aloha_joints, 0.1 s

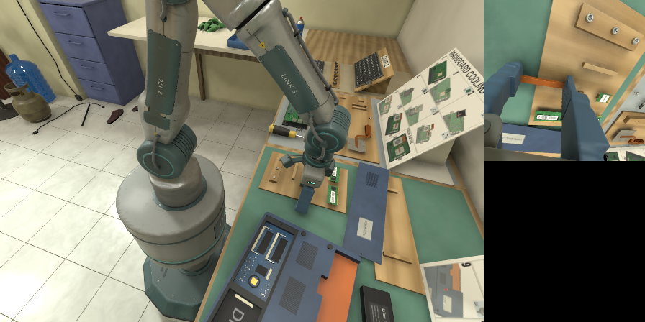R joints 3 9 130 16 41 -5, 420 23 838, 3 18 -98, 17 97 18, 68. Torso joints 19. Base. Camera 291 -409 1360, -10 69 -72, 99 16 2
[0.053, 0.162, 2.260, 0.274, 0.713, -0.090, 0.75, 0.019, 0.000, 0.000, 0.000]

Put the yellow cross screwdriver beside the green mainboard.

[0.052, 0.163, 2.262, 0.273, 0.710, -0.090, 0.70, 0.019, 0.000, 0.000, 0.000]
